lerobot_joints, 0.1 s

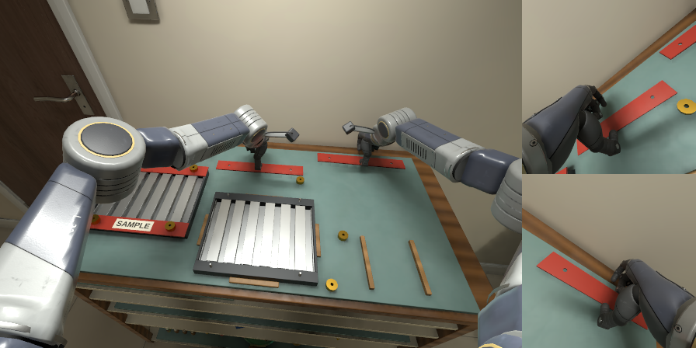R joints 39 83 -104 44 78 -40 26, 704 -380 891, 0 0 -100, 98 -21 0, 30, tips 16 15 109, 16 78 110, 6 43 74, -10 40 66, -21 39 60. L joints -8 89 -118 36 88 -43 42, 692 -54 913, -1 1 -100, -98 22 1, 33, tips 15 -14 109, 15 -80 110, 6 -44 74, -10 -41 66, -21 -39 60. Torso joints 593. Base. Camera 116 -8 1455, 69 -5 -72, -8 -100 0
{"right_j1.pos": 39.2, "right_j2.pos": 82.5, "right_j3.pos": -103.6, "right_j4.pos": 43.8, "right_j5.pos": 78.4, "right_j6.pos": -40.5, "right_j7.pos": 26.3, "right_grip.pos": 32, "right_thumb_x.pos": 15.6, "right_thumb_y.pos": 15.2, "right_thumb_z.pos": 108.9, "right_index_x.pos": 15.6, "right_index_y.pos": 77.6, "right_index_z.pos": 110.2, "right_middle_x.pos": 6.3, "right_middle_y.pos": 43.5, "right_middle_z.pos": 74.0, "right_ring_x.pos": -9.6, "right_ring_y.pos": 40.3, "right_ring_z.pos": 66.1, "right_little_x.pos": -21.2, "right_little_y.pos": 38.9, "right_little_z.pos": 59.7, "left_j1.pos": -7.9, "left_j2.pos": 89.0, "left_j3.pos": -117.9, "left_j4.pos": 36.3, "left_j5.pos": 87.7, "left_j6.pos": -42.9, "left_j7.pos": 42.4, "left_grip.pos": 34, "left_thumb_x.pos": 15.3, "left_thumb_y.pos": -14.0, "left_thumb_z.pos": 109.4, "left_index_x.pos": 15.2, "left_index_y.pos": -80.3, "left_index_z.pos": 110.4, "left_middle_x.pos": 6.0, "left_middle_y.pos": -43.8, "left_middle_z.pos": 74.0, "left_ring_x.pos": -9.6, "left_ring_y.pos": -40.5, "left_ring_z.pos": 66.4, "left_little_x.pos": -21.4, "left_little_y.pos": -38.8, "left_little_z.pos": 59.7, "t1.pos": 593.5, "forward.pos": 0.0, "left.pos": 0.0, "turn_left.pos": 0.0}

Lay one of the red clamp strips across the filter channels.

{"right_j1.pos": 39.2, "right_j2.pos": 82.4, "right_j3.pos": -103.6, "right_j4.pos": 43.9, "right_j5.pos": 78.3, "right_j6.pos": -40.3, "right_j7.pos": 26.4, "right_grip.pos": 34, "right_thumb_x.pos": 15.4, "right_thumb_y.pos": 13.9, "right_thumb_z.pos": 109.1, "right_index_x.pos": 15.4, "right_index_y.pos": 79.8, "right_index_z.pos": 110.2, "right_middle_x.pos": 6.3, "right_middle_y.pos": 43.5, "right_middle_z.pos": 74.1, "right_ring_x.pos": -9.6, "right_ring_y.pos": 40.4, "right_ring_z.pos": 66.1, "right_little_x.pos": -21.3, "right_little_y.pos": 39.5, "right_little_z.pos": 59.8, "left_j1.pos": -7.9, "left_j2.pos": 89.0, "left_j3.pos": -117.9, "left_j4.pos": 36.3, "left_j5.pos": 87.7, "left_j6.pos": -42.9, "left_j7.pos": 42.4, "left_grip.pos": 34, "left_thumb_x.pos": 15.3, "left_thumb_y.pos": -13.7, "left_thumb_z.pos": 109.4, "left_index_x.pos": 15.3, "left_index_y.pos": -79.8, "left_index_z.pos": 110.6, "left_middle_x.pos": 6.0, "left_middle_y.pos": -43.9, "left_middle_z.pos": 74.1, "left_ring_x.pos": -9.6, "left_ring_y.pos": -40.6, "left_ring_z.pos": 66.4, "left_little_x.pos": -21.1, "left_little_y.pos": -39.6, "left_little_z.pos": 59.8, "t1.pos": 593.5, "forward.pos": 0.0, "left.pos": -0.1, "turn_left.pos": 0.0}
